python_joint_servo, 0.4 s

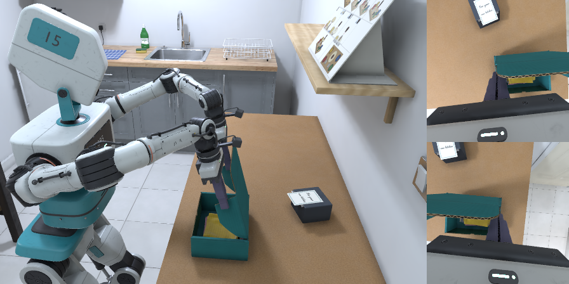R joints 119 23 -109 83 105 -79 59, 565 -112 1019, 26 0 -97, -5 -100 -1, 2. L joints 114 24 -100 82 99 -84 61, 563 108 1019, 26 0 -97, 6 -100 1, 2. Torso joints 311. Base. Camera 619 -949 1673, -9 88 -47, 99 11 0
right.servo_j([2.082, 0.404, -1.904, 1.444, 1.830, -1.375, 1.025])
right.gripper.move(0.002)
left.servo_j([1.984, 0.414, -1.753, 1.440, 1.721, -1.474, 1.066])
left.gripper.move(0.002)
torso.move(0.311)
base.move(0.000, 0.000, 0.000)

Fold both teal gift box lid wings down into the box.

right.servo_j([2.161, 0.517, -1.990, 1.852, 1.567, -1.192, 1.364])
right.gripper.move(0.003)
left.servo_j([2.030, 0.533, -1.826, 1.841, 1.484, -1.328, 1.378])
left.gripper.move(0.003)
